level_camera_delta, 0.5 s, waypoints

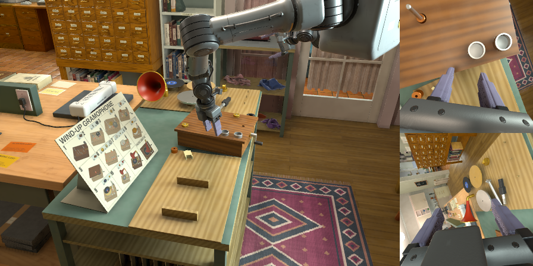R 330 453 1674, -63 47 61, 39 88 -27, 94. L 50 669 1231, 22 96 19, 68 -1 -74, 47. Base. Camera 798, 0 49 87, 100 1 0

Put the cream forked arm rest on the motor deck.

R500500500500500500500 L454528477525440484500 B500500500
